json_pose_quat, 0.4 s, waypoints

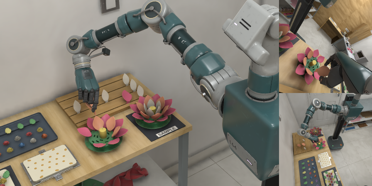R 370 -534 137, 17 8 -98, -4 100 7, 23, tips 15 20 124, 15 73 126, 7 45 64, -10 42 57, -22 41 52. Base. Camera 659 681 1035, -30 -76 -57, -91 40 -5
{"arm": {"position": [0.370, -0.534, 0.137], "rotation": [0.088, -0.015, 0.995, 0.037], "gripper": 0.023, "thumb": [0.015, 0.020, 0.124], "index": [0.015, 0.073, 0.126], "middle": [0.007, 0.045, 0.064], "ring": [-0.010, 0.042, 0.057], "little": [-0.022, 0.041, 0.052]}, "base": [0.000, 0.000, 0.000]}

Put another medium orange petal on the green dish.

{"arm": {"position": [0.361, -0.495, 0.137], "rotation": [0.068, -0.317, 0.943, 0.071], "gripper": 0.009, "thumb": [0.016, 0.028, 0.123], "index": [0.016, 0.066, 0.125], "ring": [-0.010, 0.041, 0.058], "little": [-0.021, 0.041, 0.053]}}
